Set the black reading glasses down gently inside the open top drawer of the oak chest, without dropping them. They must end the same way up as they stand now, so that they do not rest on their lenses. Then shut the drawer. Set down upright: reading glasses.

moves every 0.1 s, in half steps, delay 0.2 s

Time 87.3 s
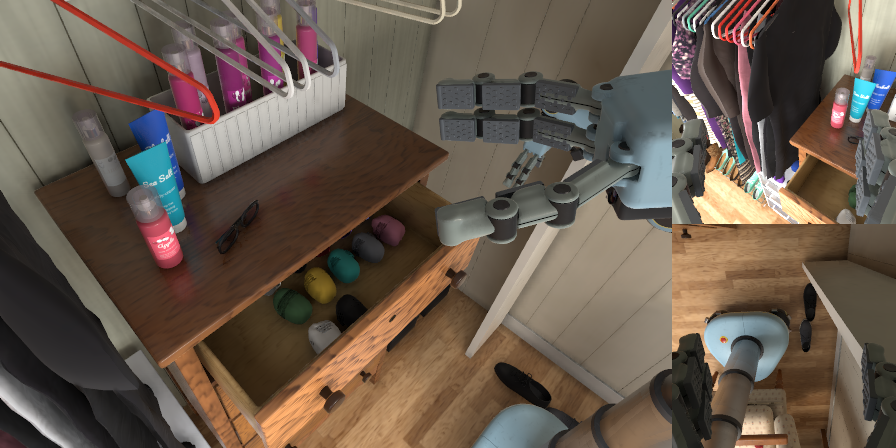C549 R628685454500600500573500568104e679654400 L517543300405527517520511597104e578553216

hold
L496504501
L487514506503500496500
L467532515507500493500
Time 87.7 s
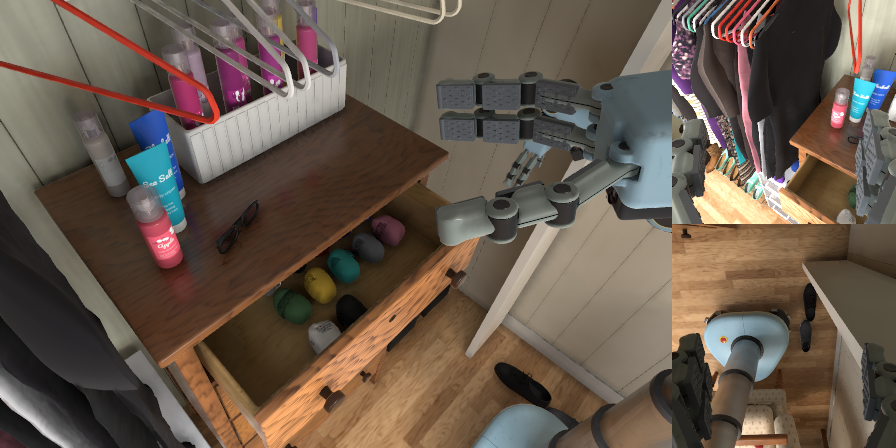C549 R628685454500600500573500568104e679654400 L517543301405527517520511597104e577554216

L450550524509500491496
L436566530512500490500
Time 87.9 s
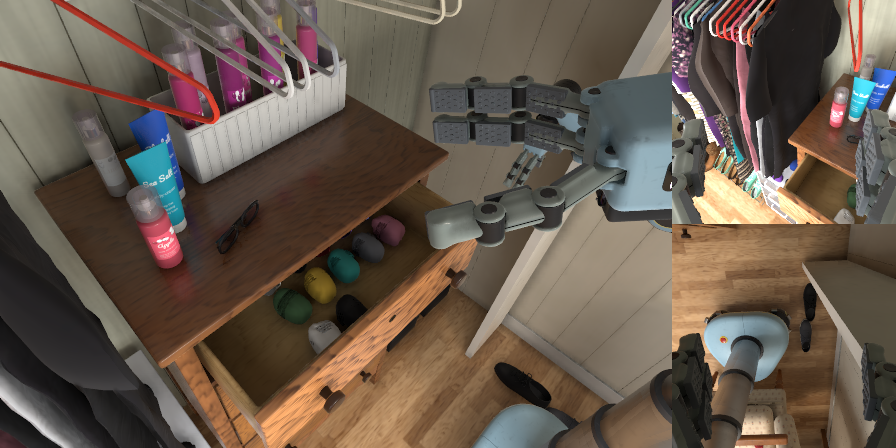C549 R628685454500600500573500569104e679654400 L514546302406528517520508598104e573557218

L432574532514498488496
L434580532514498488500e447582538
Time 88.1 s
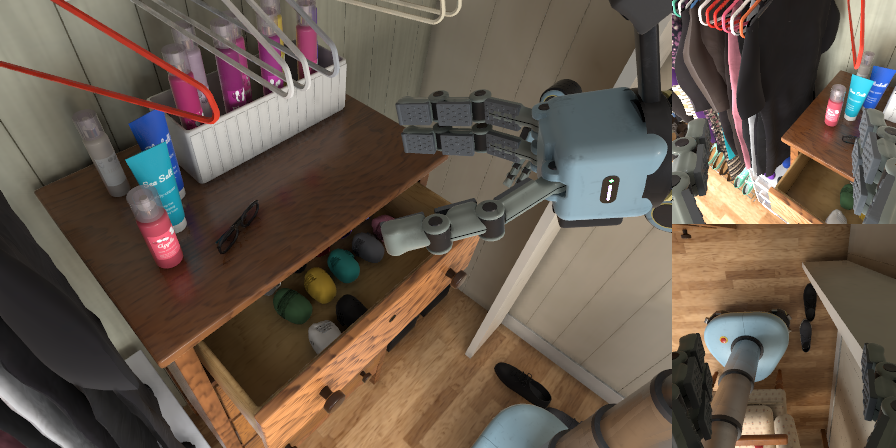C549 R628685454500600500573500569104e679654400 L507552305407531519521504598100e566565221

L438580531516498488495e455590541
L442584531516498490500e466582533
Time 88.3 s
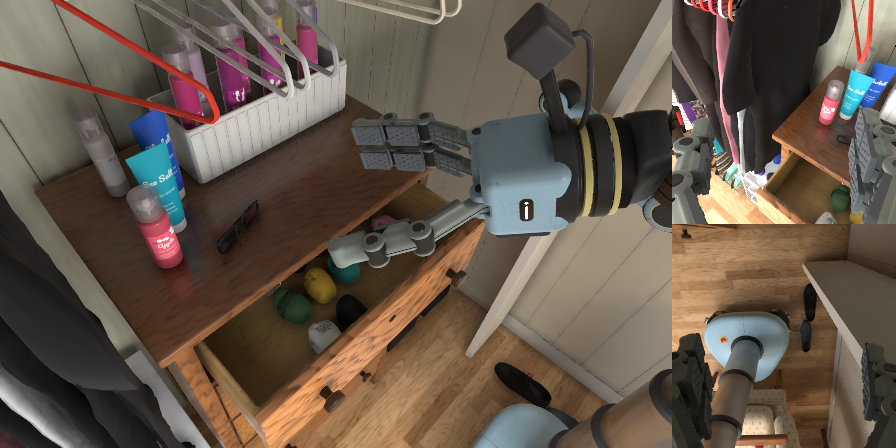C549 R628685454500600500573500569104e679654400 L500560308408534520520498598096e560574225

L443586529516496490495e475584532
L443588529515496492500e477600543
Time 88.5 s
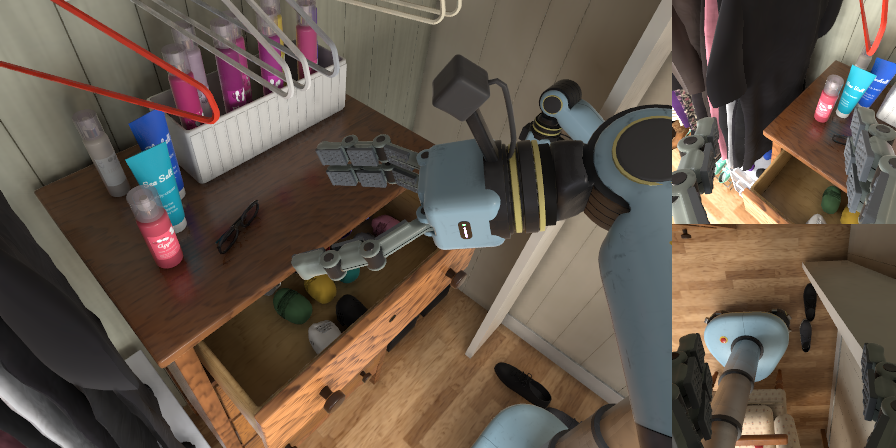C549 R628685454500600500573500569104e679654400 L495567311409536521520493598091e558579227

L445588530517496493495
L448590532517492493500
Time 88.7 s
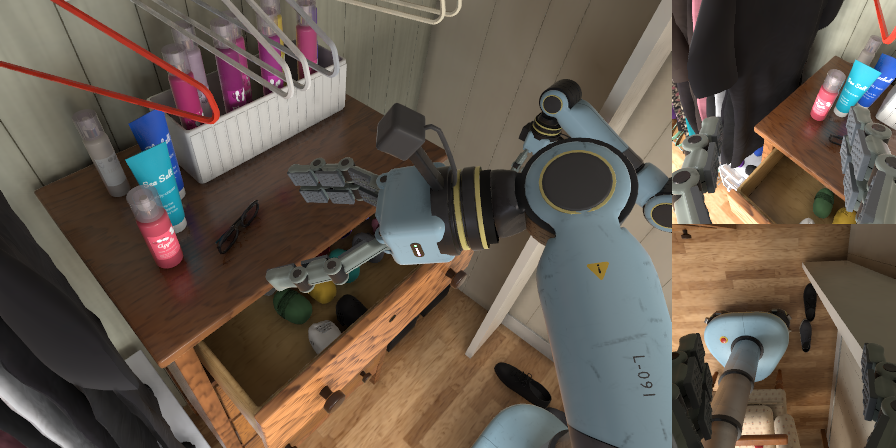C549 R628685454500600500573500569104e679654400 L488578315410538522518485597087e554593233

L452588535515490492494
L455586543513488492500
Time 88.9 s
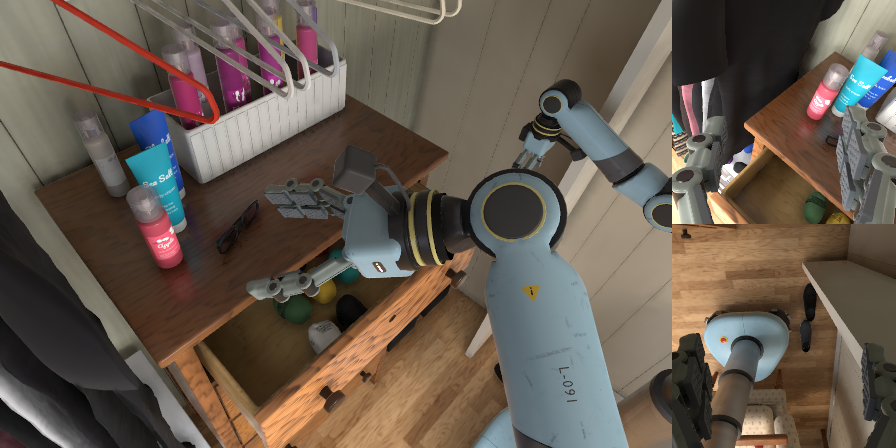C549 R628685454500600500573500569104e679654400 L483585317411539523516480597082e553598236

L457584552511486492495
L464578563509482491500
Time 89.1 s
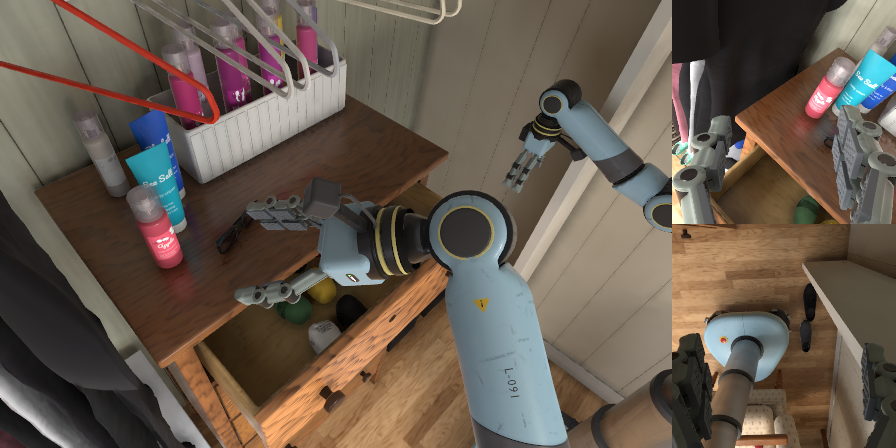C549 R628685454500600500573500569104e679654400 L477596322412542521510474596076e553619250

L466572572506480489497
L471562582502478488500
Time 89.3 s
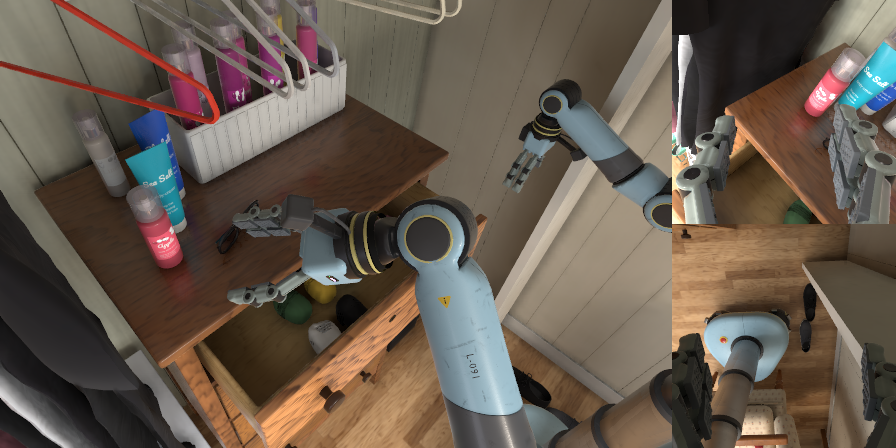C549 R628685454501600500573500569104e679654400 L472605328412544517504470595072e554630265

L476554589498476488500
L483548595496474487500
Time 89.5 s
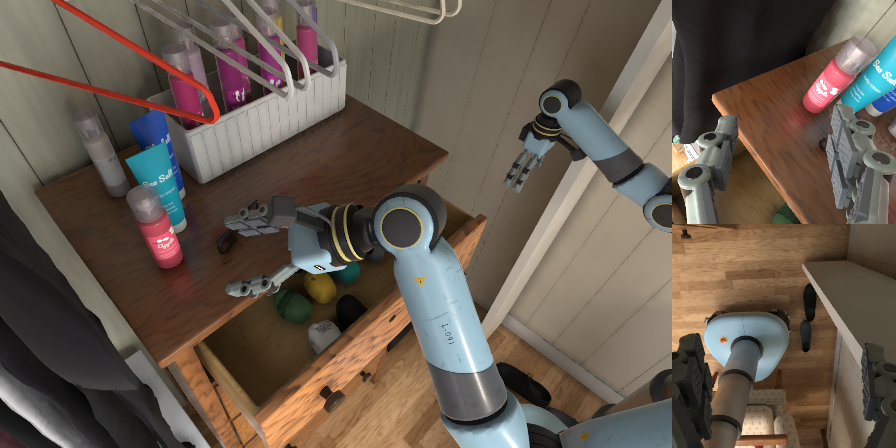C549 R628685454501600500573500569104e679654400 L470610333413547513497469595069e556634273

L487542595494474487500
L489536595492474487500
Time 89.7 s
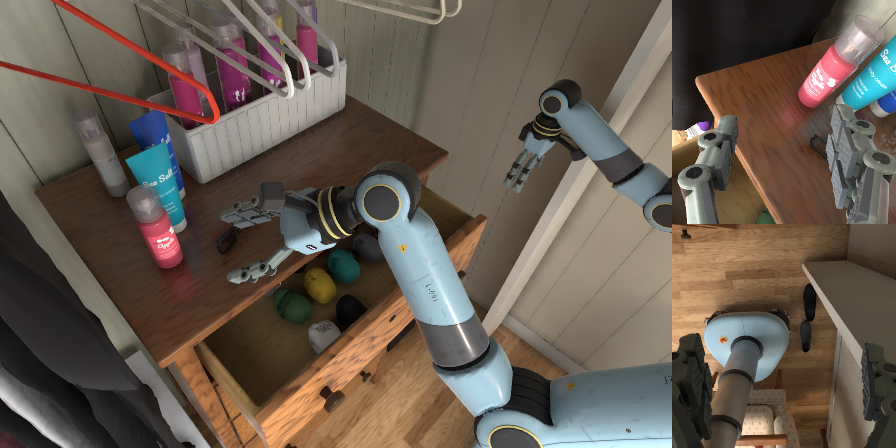C549 R628685454501600500573500569104e679654400 L466617345415553503485470594069e560637300

L491532594492476487500
L497524585494478489500
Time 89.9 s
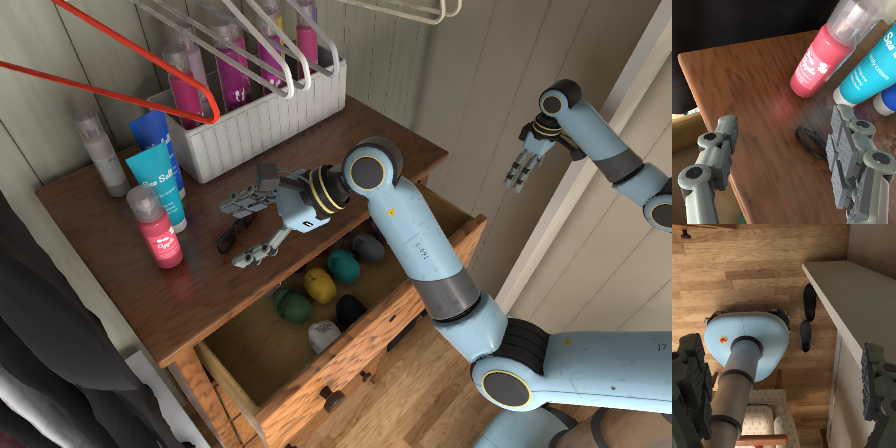C549 R628685454500600500573500569104e679654400 L465621352418556496477473593069e561635307

L503516573496482489500
L505506556497486491500
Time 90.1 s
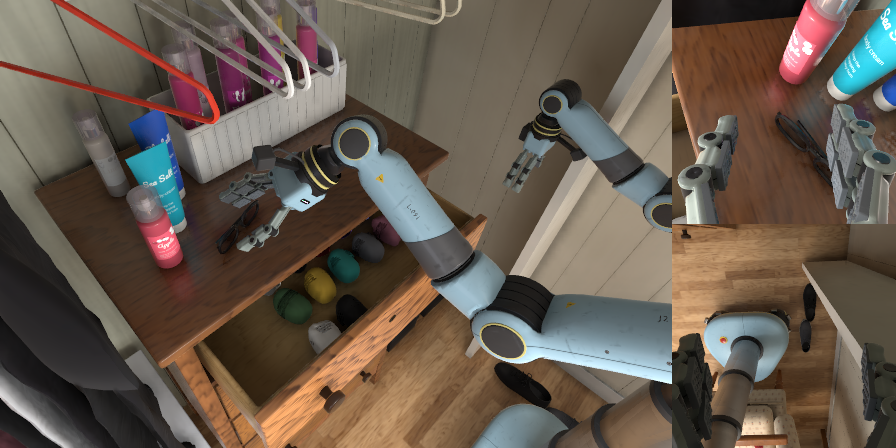C549 R628685454500600500573500569104e679654400 L464625362421561487468477592069e563629320

L505500535497492495500
L503498517
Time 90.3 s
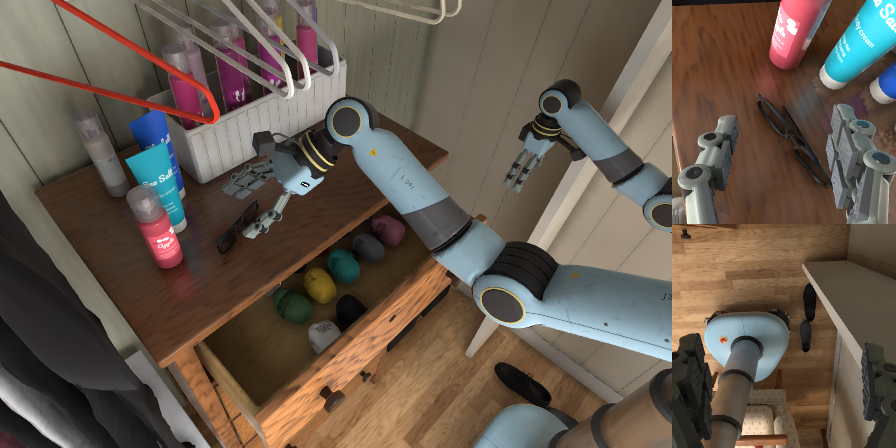C549 R628685455501600500573500569104e679654400 L465626369425563481461480590069e564621329

hold
hold
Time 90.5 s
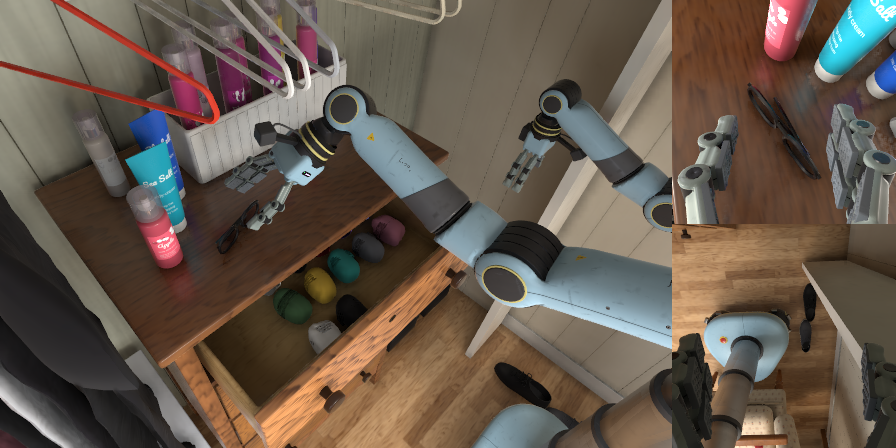C549 R628685454500600500573500569104e679654400 L465627372426564479458482589069e564616333

hold
hold
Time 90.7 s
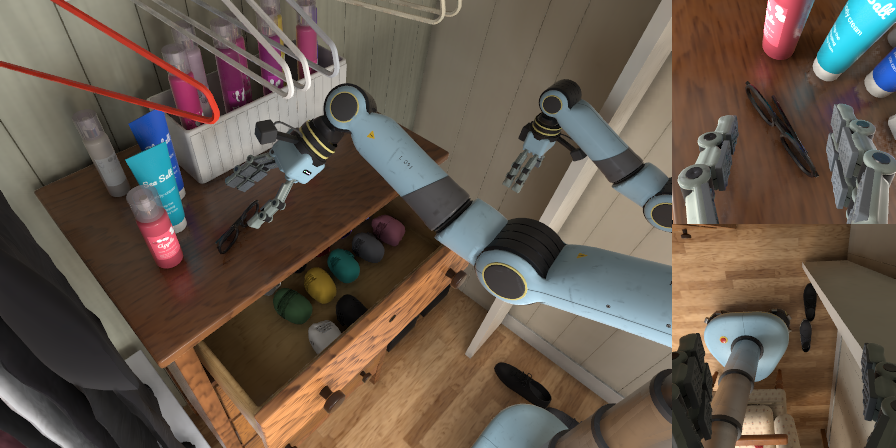C549 R628685454500600500573500569104e679654400 L465626372426564479459482589069e564615334

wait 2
L500496498
hold
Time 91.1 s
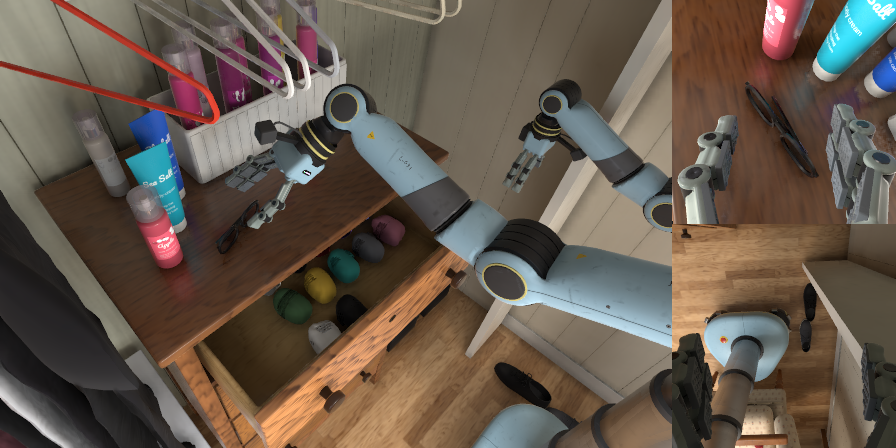C549 R628685454500600500573500569104e679654400 L465626372426564479459481589069e564615334

hold
hold
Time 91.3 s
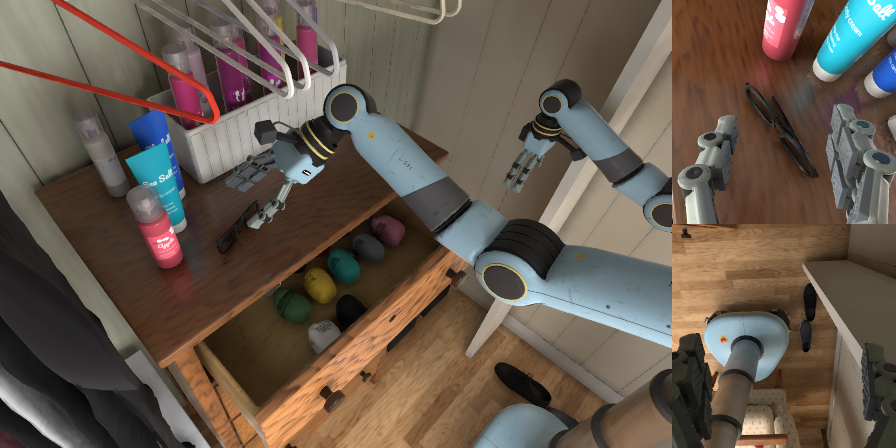C549 R628685454500600500573500569104e679654400 L465626372426564479459481589069e564615334

L496506501503500496503
L487514504506502491509
L477526504511506483500
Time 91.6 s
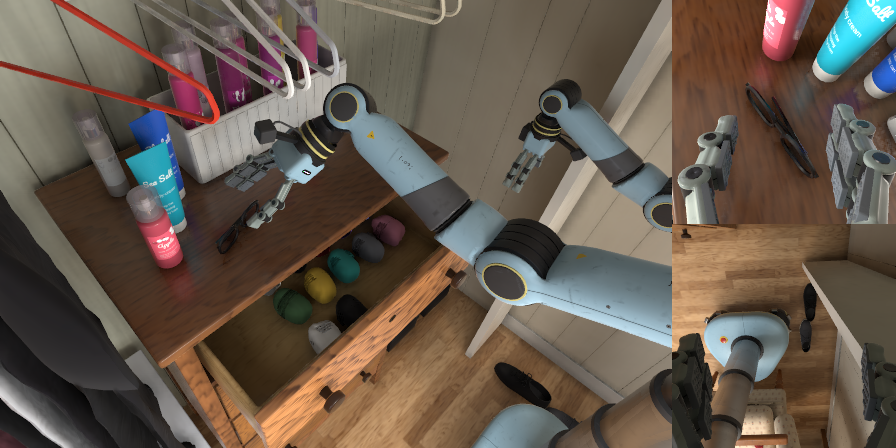C549 R628685454500600500573500569104e679654400 L465626372426564479459481589069e564614334

L471534504516508478503
L474542500518506477500
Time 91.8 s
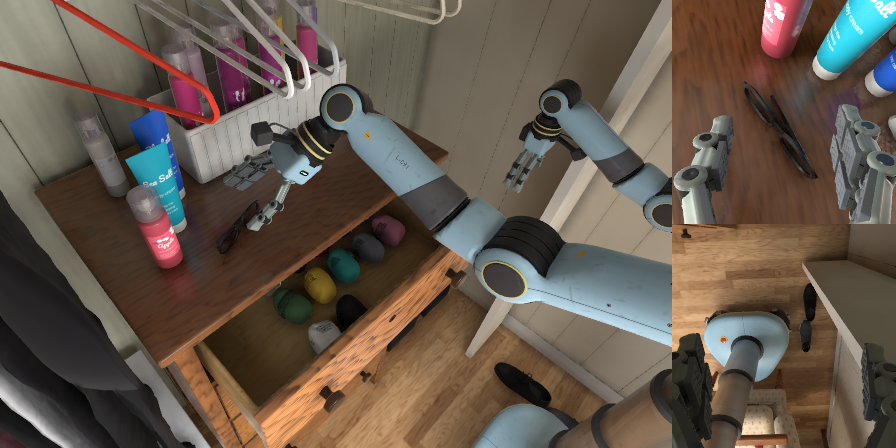C549 R628685454500600500573500569104e679654400 L463628373429568481459481589078e562611333

L480540499518506478500
L488534500513504484500
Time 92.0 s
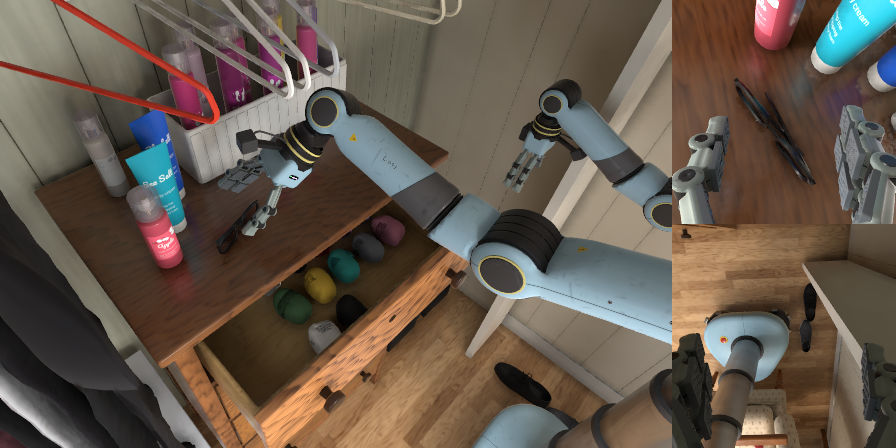C549 R628685454500600500573500569104e679654400 L460632373434574487459480589081e558605332

L494524499508502489489
L498514500505502495500
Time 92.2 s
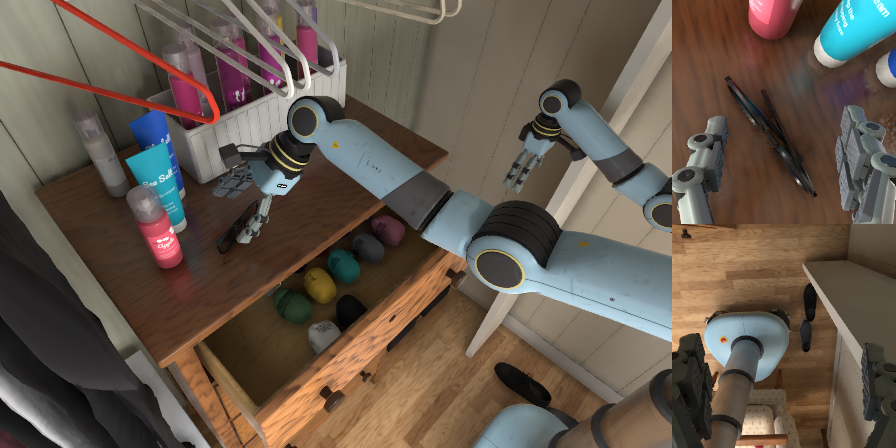C549 R628685454500600500573500569104e679654400 L458636373439578491459478589081e557603331

L500506500502502498469
L500504500
